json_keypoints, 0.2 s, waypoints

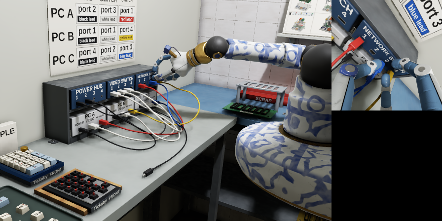R 628 -146 150, 87 5 -49, 23 -92 31, 24, tips 0 -19 146, 17 9 146, -20 9 146. Base. Camera -35 862 383, 50 -82 -29, -84 -54 6
{"arm": {"points": [523.5, -151.8, 208.6, 623.3, -125.9, 143.5, 633.2, -166.2, 157.3], "thumb": [0.0, -19.1, 146.4], "index": [16.6, 9.3, 146.4], "middle": [-19.5, 9.1, 146.4]}, "base": [0.0, 0.0, 0.000]}

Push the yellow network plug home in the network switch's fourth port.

{"arm": {"points": [518.9, -152.5, 213.9, 618.7, -127.0, 148.6, 628.7, -166.7, 162.8], "thumb": [0.0, -18.8, 146.3], "index": [16.9, 9.4, 146.6], "middle": [-17.0, 9.2, 146.4]}, "base": [0.2, -0.2, 0.000]}
